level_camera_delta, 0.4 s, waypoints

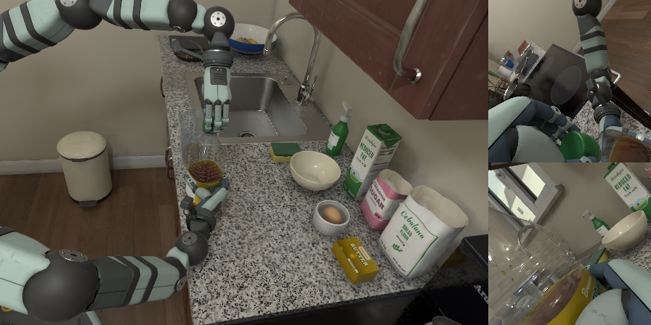R -22 563 635, -45 -8 89, 89 2 45, 75, tips 14 -4 104, 18 89 104, 3 79 106, -10 82 104. L -20 409 635, -1 100 0, -18 0 98, 28, tips 16 -20 104, 18 -59 105, 3 -61 105, -11 -54 102. Camera 680, 8 62 78, 99 -13 0

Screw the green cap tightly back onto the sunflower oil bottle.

R498502502500499501485t503536498i498478504m500487498r500500500 L500500501500517500485t495470488i499519494m501512496r500500500
